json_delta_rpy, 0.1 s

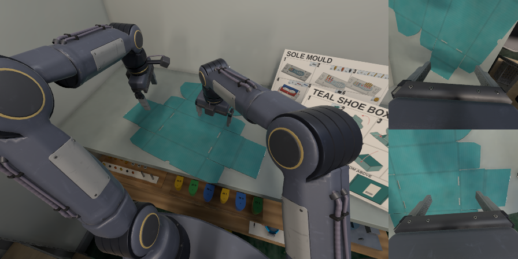R 506 142 131, 19 -2 -98, -8 -100 1, 110. L 454 379 214, 22 2 -98, -93 -29 -22, 110. Base. Head 23 50. Camera 43 32 630, 59 24 -77, 39 -92 0

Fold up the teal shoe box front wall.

{"right": {"position": {"x": 4.9, "y": 13.3, "z": -21.2}, "rotation": {"roll": -0.1, "pitch": -0.8, "yaw": -0.4}}, "left": {"position": {"x": -14.4, "y": 1.1, "z": -15.6}, "rotation": {"roll": 0.8, "pitch": -0.9, "yaw": -6.1}}}
